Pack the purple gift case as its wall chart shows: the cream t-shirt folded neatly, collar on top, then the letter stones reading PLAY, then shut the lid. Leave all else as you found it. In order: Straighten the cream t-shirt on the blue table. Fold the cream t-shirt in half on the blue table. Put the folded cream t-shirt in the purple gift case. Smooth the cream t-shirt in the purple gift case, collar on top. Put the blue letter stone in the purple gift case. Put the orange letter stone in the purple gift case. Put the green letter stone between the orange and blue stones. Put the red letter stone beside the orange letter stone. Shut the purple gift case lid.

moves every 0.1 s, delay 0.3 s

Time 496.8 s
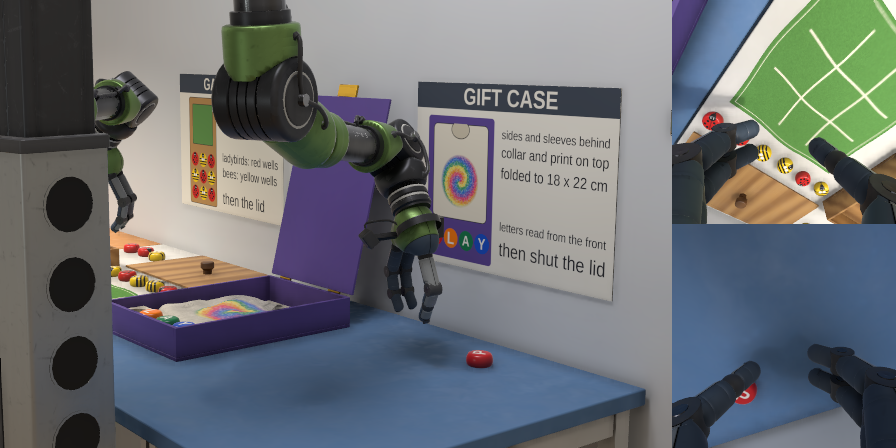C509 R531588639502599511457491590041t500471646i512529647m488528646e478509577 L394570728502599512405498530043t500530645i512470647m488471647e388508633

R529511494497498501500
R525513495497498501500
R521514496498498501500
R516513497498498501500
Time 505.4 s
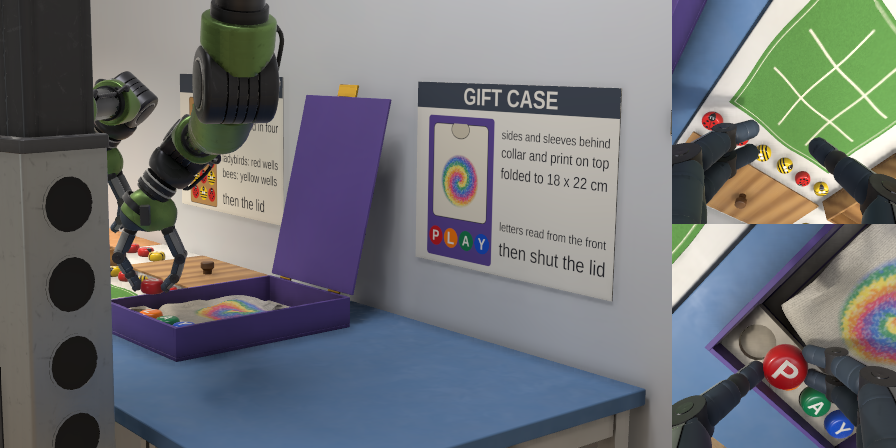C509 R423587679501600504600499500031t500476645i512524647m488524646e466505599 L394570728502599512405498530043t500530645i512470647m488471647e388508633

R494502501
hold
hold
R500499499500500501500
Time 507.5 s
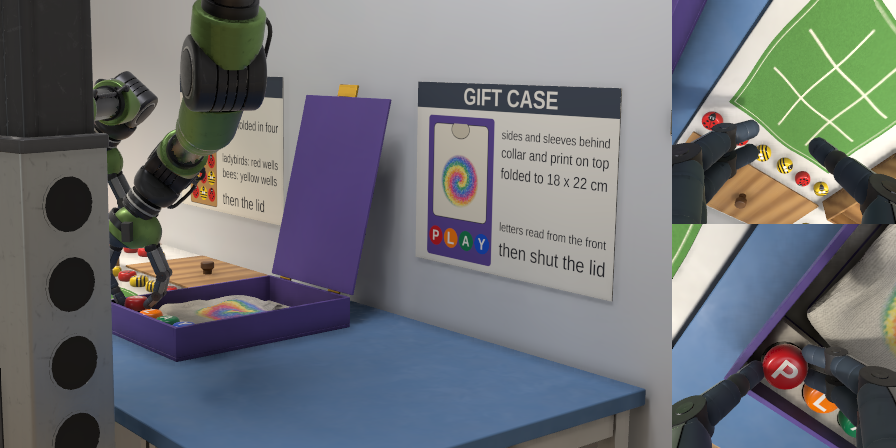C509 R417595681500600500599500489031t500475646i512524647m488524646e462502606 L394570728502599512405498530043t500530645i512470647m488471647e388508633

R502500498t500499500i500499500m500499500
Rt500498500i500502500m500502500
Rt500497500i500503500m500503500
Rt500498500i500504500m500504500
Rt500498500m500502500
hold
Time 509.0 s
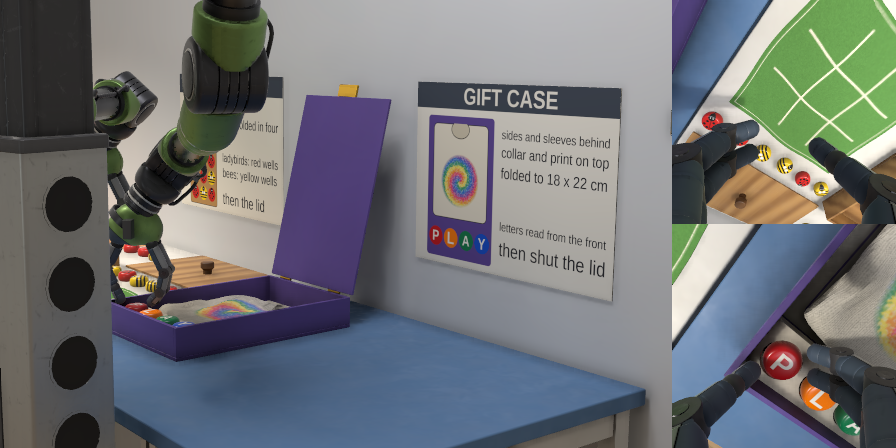C509 R417594681500600501599500489040t500471646i512528647m488527646e462502604 L394570728502599512405498530043t500530645i512470647m488471647e388508633

R511471499510490493500
R517469501512488490500
R524467503513486488500
R530465505513486488500
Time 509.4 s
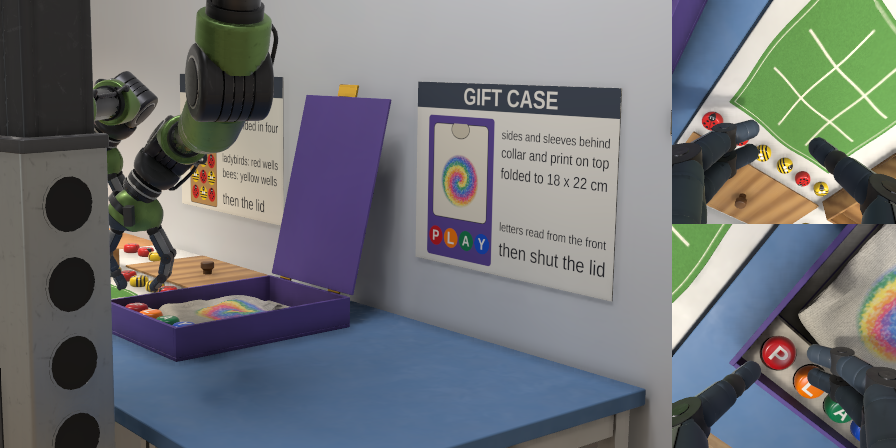C509 R419586681502600509600498493040t500471646i512528646m488528646e465505598 L394570728502599512405498530043t500530645i512470647m488471647e388508633

R536463507513485488500
R540462509513486488500
R542461510513486488500
R543461511513486488500
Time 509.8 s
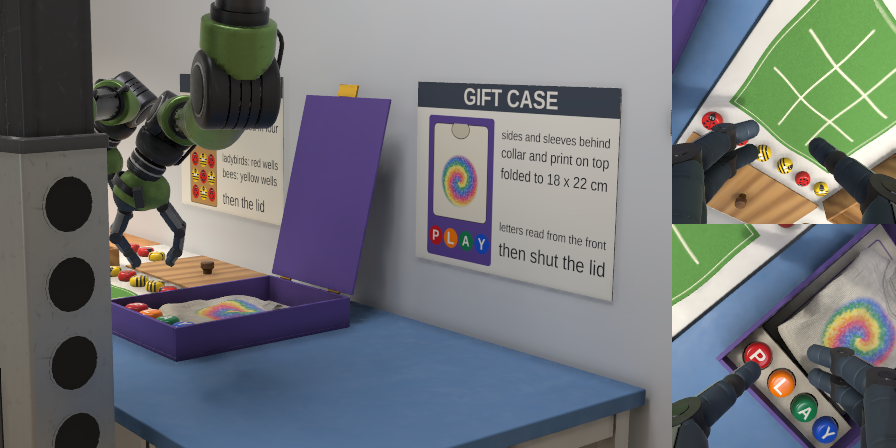C509 R425576683511597523599487507040t500471646i512528646m488528646e467507591 L394570728502599512405498530043t500530645i512470647m488471647e388508633

R542461512513486487500
R541461512513486487500
R538460513511487488500
R536460513508489489500
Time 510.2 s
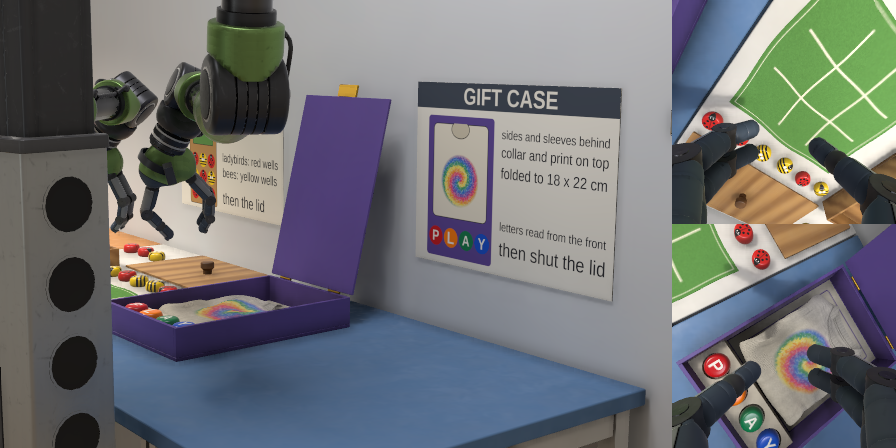C509 R439564686518590539594473519040t500471646i512528646m488528646e470508585 L394570728502599512405498530043t500530645i512470647m488471647e388508633

R535458514506490490500
R534456515504491490500
R534454515503492490500
R534453516503493490500
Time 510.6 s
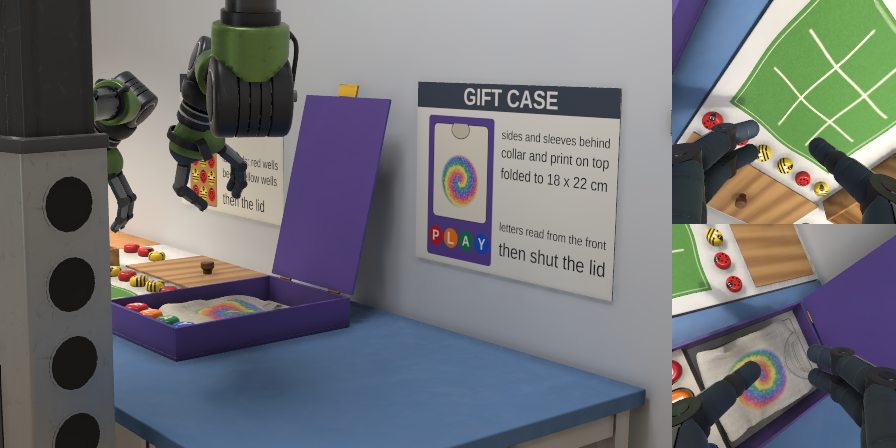C509 R451551691522582553586458528040t500471646i512528646m488528646e472508583 L394570728502599512405498530043t500530645i512470647m488471647e388508633

R534453516503493490500
R534455516503493491500
R533457517503492491500
R533460517503492491500
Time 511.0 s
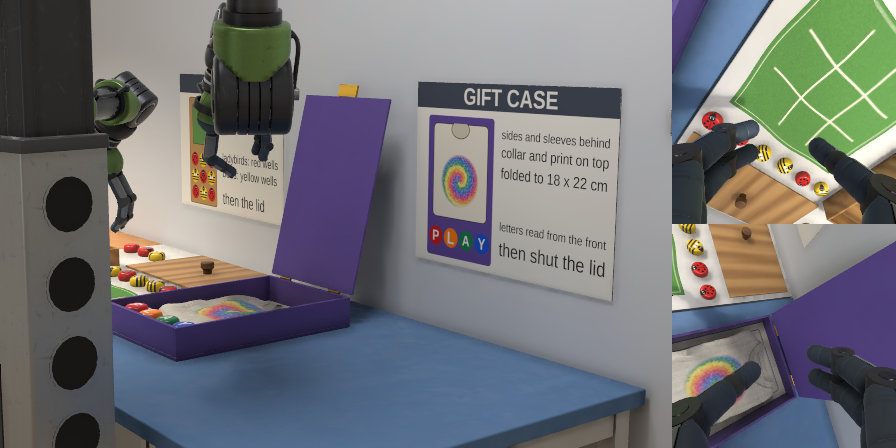C509 R462537697525577559578448534040t500471646i512528646m488528646e473508587 L394570728502599512405498530043t500530645i512470647m488471647e388508633

R532464517503492490500
R531468518503493490500
R529473518502494492500
R528477519501495495500
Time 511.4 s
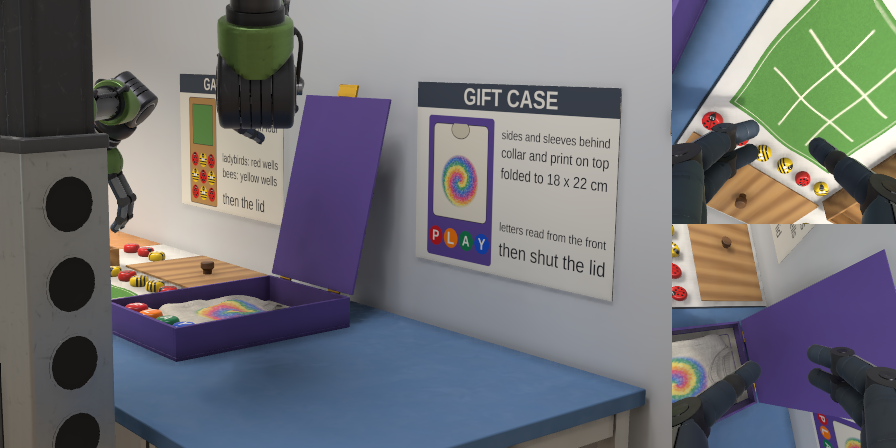C509 R473523703527572563570440539040t500471646i512528646m488528646e474506595 L394570728502599512405498530043t500530645i512470647m488471647e388508633

R526480520500497497500
R525483520499498498500
R524485521498498499500
R522487521
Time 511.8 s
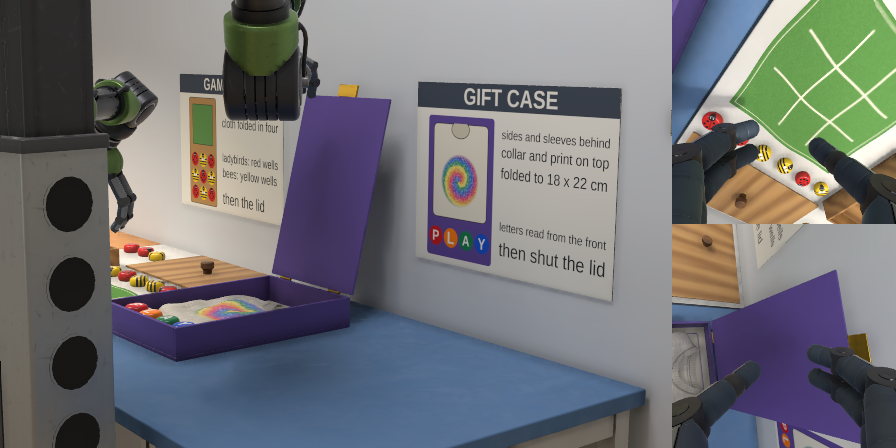C509 R482515708529568567561433542040t500471646i512528646m488528646e475504602 L394570728502599512405498530043t500530645i512470647m488471647e388508633

R520489519
R516492516499499500500
R513495512
R509496509499499499500
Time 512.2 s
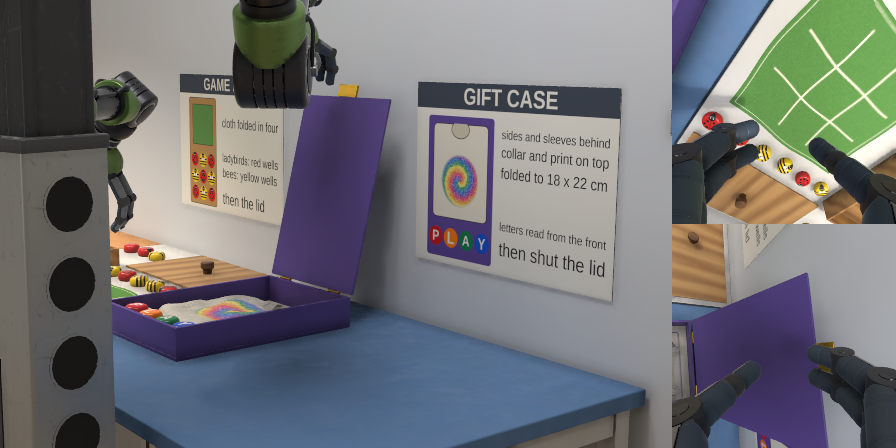C509 R491509716528569567559433545040t500471646i512528646m488528646e478500611 L394570728502599512405498530043t500530645i512470647m488471647e388508633

R505498505
hold
hold
hold
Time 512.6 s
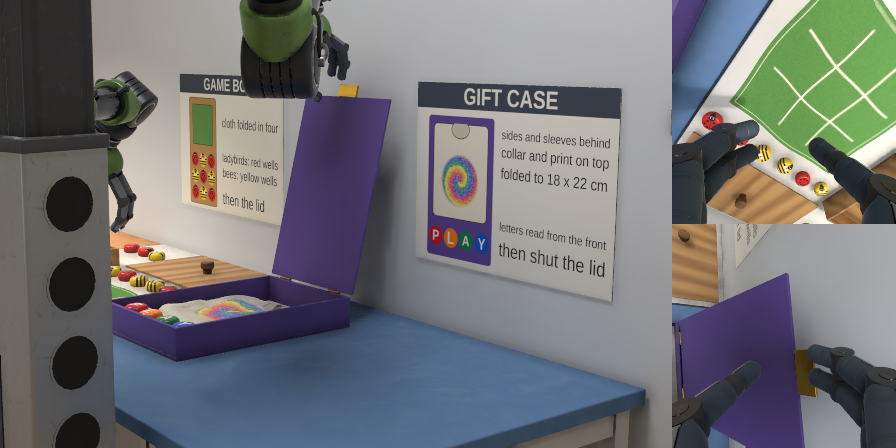C509 R495507721527570566558433546040t500471646i512528646m488528646e480498617 L394570728502599512405498530043t500530645i512470647m488471647e388508633

hold
R502499500t500491499i500508500m500508500
R505500501t500487499i500512500m500512500
R508501503t500489500
R510502504
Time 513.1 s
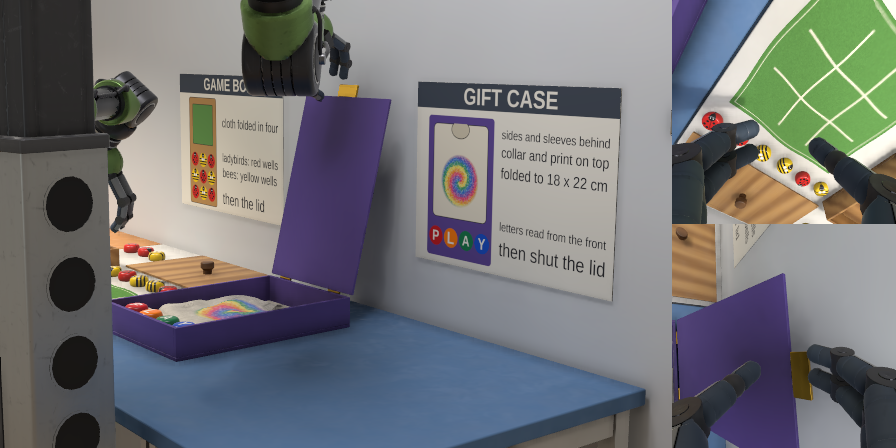C509 R496507722528570566558433547040t500471646i512528646m488528646e481497618 L394570728502599512405498530043t500530645i512470647m488471647e388508633

R510504504
R510505504t500499500
R508506503
R507507502
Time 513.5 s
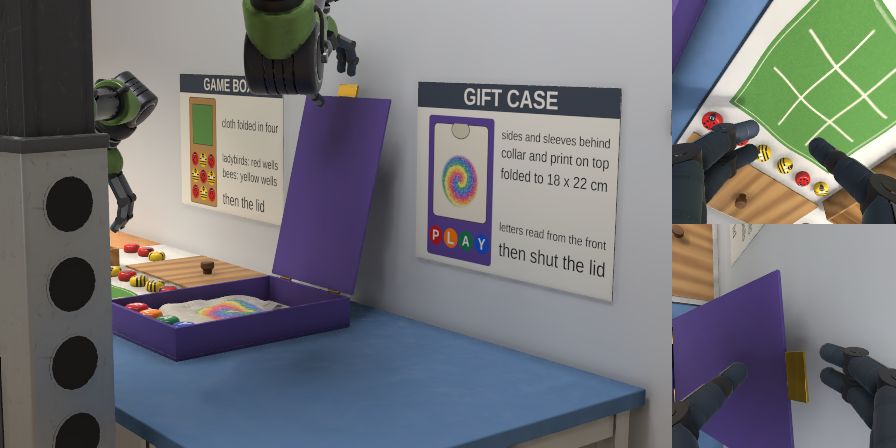C509 R498508723528570566558433547063t500459646i512539646m488539646e481496618 L394570728502599512405498530043t500530645i512470647m488471647e388508633

R505508501
R504510500
R502512500
R501513499
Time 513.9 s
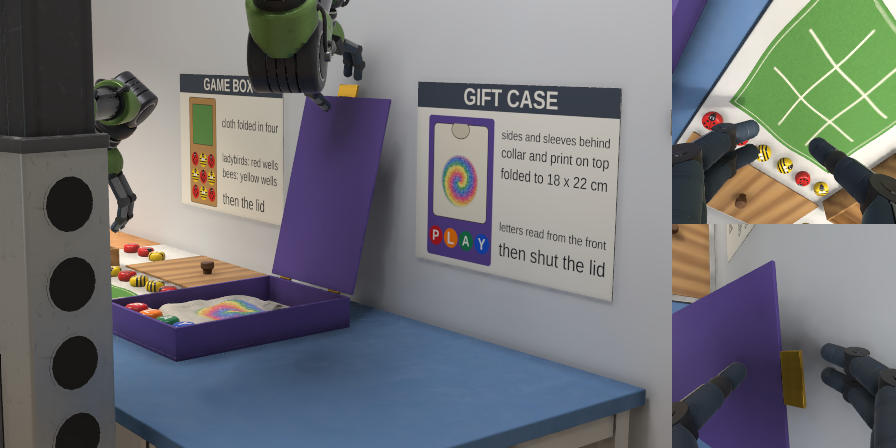C509 R501510725527570566558433547064t500458646i512540646m488540646e482496619 L394570728502599512405498530043t500530645i512470647m488471647e388508633

R500512498
R499511498
R499509497
R498507497
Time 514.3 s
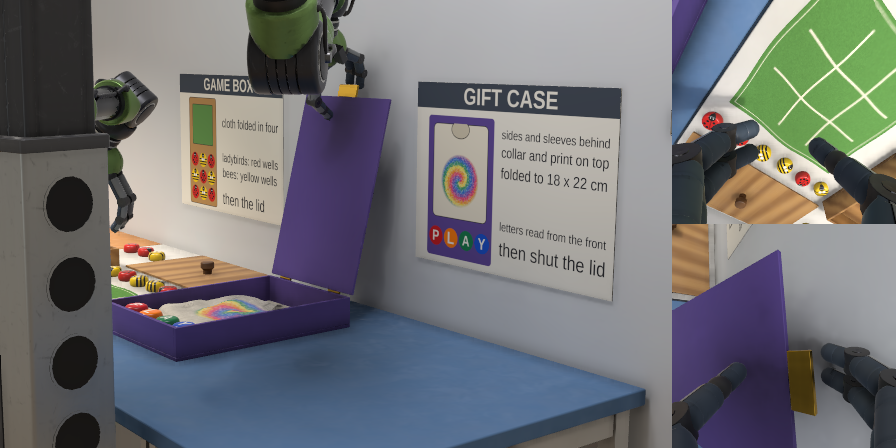C509 R501514725528570566558433547064t500458646i512540646m488540646e483496618 L394570728502599512405498530043t500530645i512470647m488471647e388508633

hold
R499502498
hold
hold
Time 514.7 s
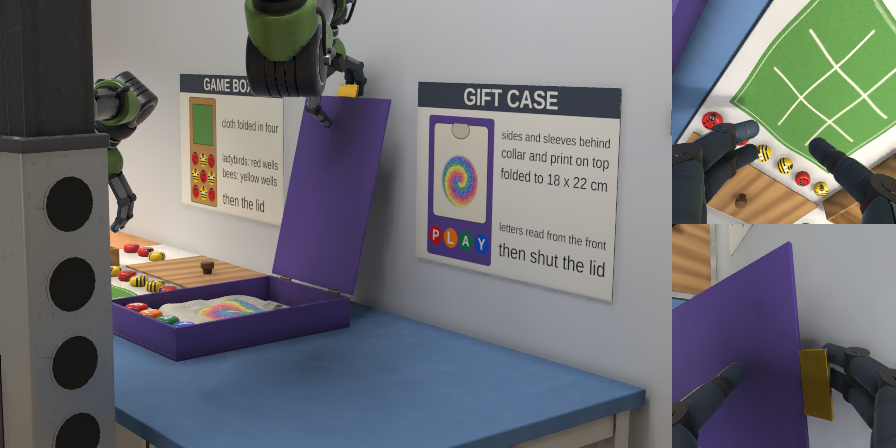C509 R501517725528570566558433547064t500458646i512540646m488540646e482497617 L394570728502599512405498530043t500530645i512470647m488471647e388508633

hold
R499499496500500501500t500504500i500496500m500496500
R497498494501499502500t500511500i500489500m500489500
R495498491t500504500i500497500m500497500
R493497488501498503500t500502500i500498500m500498500
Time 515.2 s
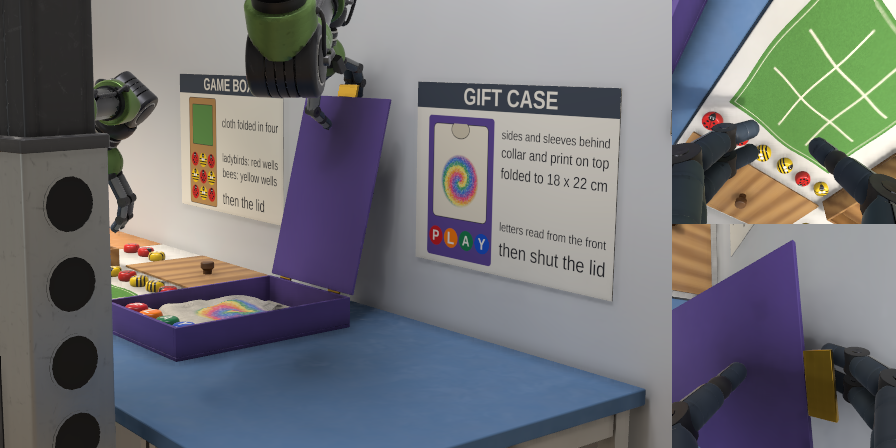C509 R501518725528570566558433547064t500458646i512540646m488540646e482497617 L394570728502599512405498530043t500530645i512470647m488471647e388508633

R490497486501497504500t500501500i500499500m500499500
R487497483502496504500t500507499i500495500m500495500
R483496480503496504500t500512498i500491499m500491499
R480496478504496504500t500514497i500489498m500489498
